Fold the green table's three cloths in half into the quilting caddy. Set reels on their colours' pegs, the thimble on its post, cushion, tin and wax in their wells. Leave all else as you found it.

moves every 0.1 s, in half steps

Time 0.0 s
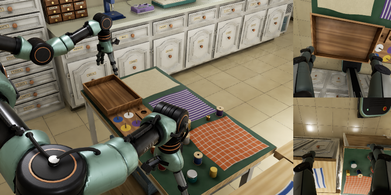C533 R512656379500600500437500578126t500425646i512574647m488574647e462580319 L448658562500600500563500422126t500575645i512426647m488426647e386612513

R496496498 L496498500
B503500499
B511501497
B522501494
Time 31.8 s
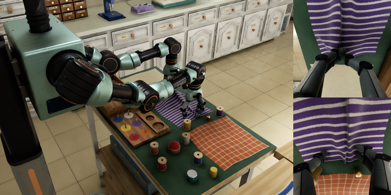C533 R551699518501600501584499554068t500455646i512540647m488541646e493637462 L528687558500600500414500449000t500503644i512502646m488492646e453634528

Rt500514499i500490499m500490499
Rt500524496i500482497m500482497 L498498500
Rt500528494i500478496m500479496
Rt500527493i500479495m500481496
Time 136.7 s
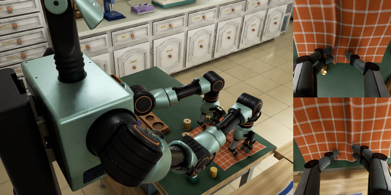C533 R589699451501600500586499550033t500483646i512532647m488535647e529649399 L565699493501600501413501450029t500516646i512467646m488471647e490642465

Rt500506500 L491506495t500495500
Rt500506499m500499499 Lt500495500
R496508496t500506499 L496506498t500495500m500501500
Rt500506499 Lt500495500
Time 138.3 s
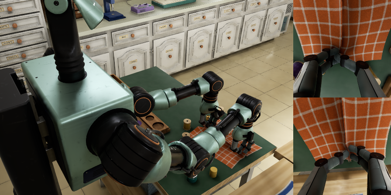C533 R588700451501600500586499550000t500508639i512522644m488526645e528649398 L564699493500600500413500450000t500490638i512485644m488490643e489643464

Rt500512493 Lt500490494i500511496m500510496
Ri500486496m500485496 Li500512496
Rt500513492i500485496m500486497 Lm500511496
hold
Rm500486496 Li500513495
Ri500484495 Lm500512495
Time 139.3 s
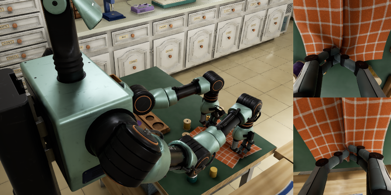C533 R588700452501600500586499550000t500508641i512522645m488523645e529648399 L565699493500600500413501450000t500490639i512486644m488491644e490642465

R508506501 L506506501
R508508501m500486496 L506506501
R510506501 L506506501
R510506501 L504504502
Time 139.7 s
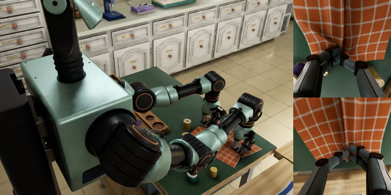C533 R590699452500600500586500550000t500507641i512522645m488522645e530647399 L566700494500600500413500450000t500490639i512491643m488492644e491640466

R510506501i500484495 L504502502
R508506501 L504502502t500490493i500507498
R508504501 L504504504
R508504501 L504504504
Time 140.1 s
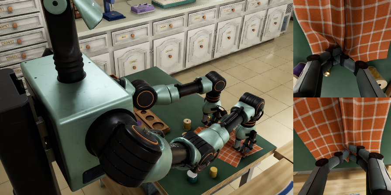C533 R591699453500600500586500550000t500507641i512522645m488522645e532645399 L567700494500600500413500450000t500490639i512491643m488493643e492638467

R508506501 L504504504
R506506501 L504504504
R508506503 L504504504m500510496
R508504503 L504504504
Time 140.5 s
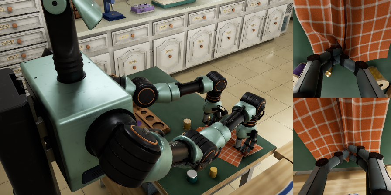C533 R592699454501600500586499550000t500507641i512522645m488522645e533644400 L568700495500600500413500450000t500490639i512492643m488493643e493635468

R508506503 L507504505
R506506501
L502506504
R504506500
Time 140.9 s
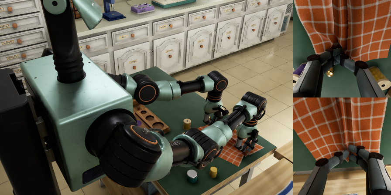C533 R593699454500600500586500550000t500507641i512522645m488522645e534642400 L569700495500600500413500450000t500490639i512492643m488494643e494633469

hold
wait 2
R502504500 L500504502
R502498500 L500498502
R502492500 L500492500
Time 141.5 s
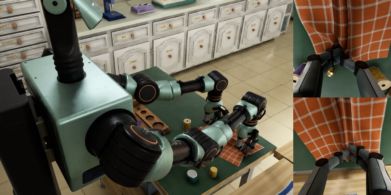C533 R593699454500600500586500550000t500507641i512522645m488522645e535642400 L569700495500600500413500450000t500490639i512492643m488493643e494633469

R500486498 L498486500m500510496
R498480496m500487496 L496480498i500507497
R496478496i500485495 L494478497m500511495
R496480498 L495480495
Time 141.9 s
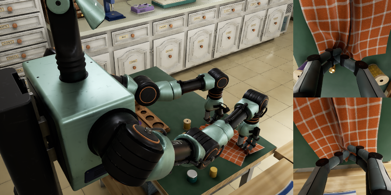C533 R594696454500600500586500550000t500508641i512520645m488521645e534642400 L569697496500600500413500450000t500490639i512491643m488492644e494634469

R496482498 L496482496
R498482500m500487496 L498482500
R498482498 L498482500t500498497i500503499m500507497
R498482498 L498480498t500505501i500497501m500502500
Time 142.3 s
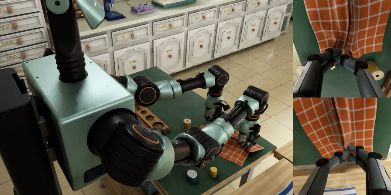C533 R594693454500600500586500550000t500508641i512520645m488521645e534642401 L569693496500600500413500450000t500490639i512491643m488492644e494634468

R498490498 Lt500510504i500492503m500496502
Lt500512504i500490503m500494502
R498498498 Lm500494502
hold
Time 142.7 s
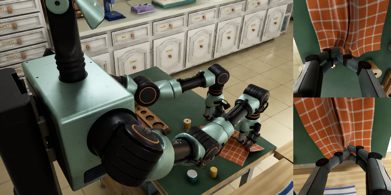C533 R594692454500600500586500550000t500508641i512520645m488521645e535641401 L569692495500600500413500450000t500499642i512484646m488489646e494634468

Lt500505502
L496496498t500508502i500496501m500495501
L494496497t500520503i500491501m500488501
L493498495498500498500t500525502i500488501m500483501
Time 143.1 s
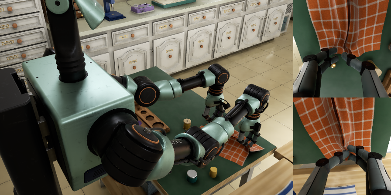C533 R594692454500600500586500550000t500508641i512520645m488521645e535641401 L569692495500600500413500450013t500511645i512479647m488483647e494635468

L495496495t500522500i500490500m500486500
L496496496
L495496495t500505500i500498499m500497499
L495496495498500498500
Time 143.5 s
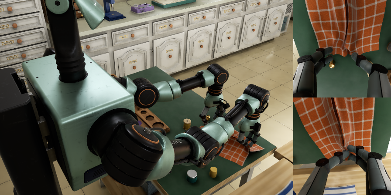C533 R594692454500600500586500550000t500508641i512520645m488521645e535641401 L569692495501600499413500450045t500532645i512469647m488469647e493636467

L493496495
L493498495
L495496495
L495496495498500500500
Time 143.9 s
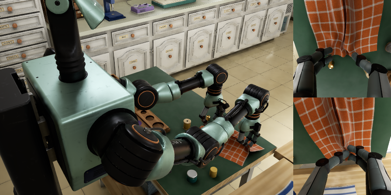C533 R594692454500600500586500550000t500508641i512520645m488521645e535641401 L568691494501600498413500450045t500532646i512470646m488469646e492638467

L495496495
L496496496500500498500
hold
hold
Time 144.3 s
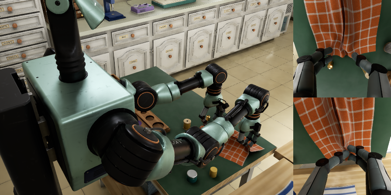C533 R594692454500600500586500550000t500508641i512520645m488521645e535641401 L568691493502600497413500450045t500532646i512470646m488469646e492639466

hold
L498502496500498500500t500496500i500504500m500504500
L498506496t500496499i500502500m500503500
L497510494t500488497i500508498m500509498
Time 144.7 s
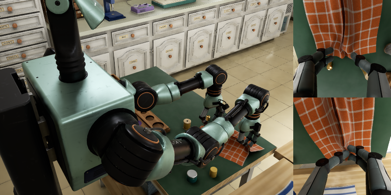C533 R594692454500600500586500550000t500508641i512520645m488521645e535641401 L568692493502600497414500449039t500528645i512472646m488472646e492639466

L497514494498498500500t500497500i500501500m500502500
L497516492t500492498i500507499m500507499
L497514494t500504501i500499501m500499501
L497514492500498498500t500504501
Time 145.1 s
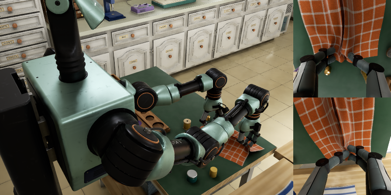C533 R594692454500600500586500550000t500508641i512520645m488521645e535641401 L568696491502600496414500448030t500524644i512476646m488476646e492639466

L499512494m500497501
L499510494
L498508496
L498504496
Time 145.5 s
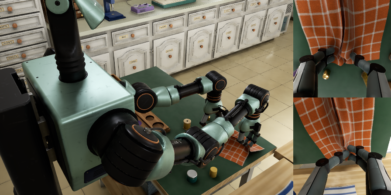C533 R594692454500600500586500550000t500508641i512520645m488521645e535641401 L568699490503600496415500448036t500527645i512474646m488474647e491640465

hold
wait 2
Lt500496500i500504500m500505500
hold
Lt500496500i500504500m500505500
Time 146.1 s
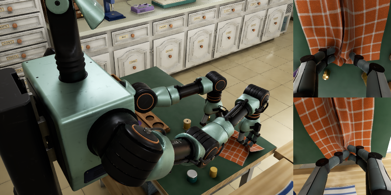C533 R594692454500600500586500550000t500508641i512520645m488521645e535641401 L568699490503600496415500448031t500524645i512477646m488476647e491640465

Lt500496500i500504500m500506499
Lt500496500i500504500m500505500
Lt500496500i500504500m500505500
Lt500496500i500504500m500504500
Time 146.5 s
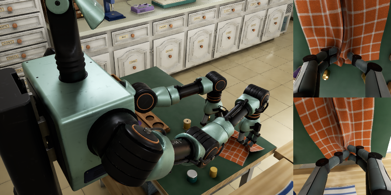C533 R594692454500600500586500550000t500508641i512520645m488521645e535641401 L568699490503600496415500448021t500520645i512481646m488482647e491640465

Lt500496500i500504500m500505500
Lt500496500i500504500m500505500
Lt500496500i500504500m500505500
Lt500496500i500504500m500506499
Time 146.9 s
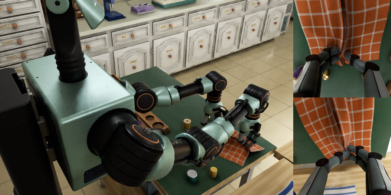C533 R594692454500600500586500550000t500508641i512520645m488521645e535641401 L568699490503600496415500448012t500515645i512486646m488486647e492639465

Lt500496500i500504500m500506499
Lt500496500i500504500m500505500
Lt500496500i500504500m500505500
Lt500496500i500504500m500505500
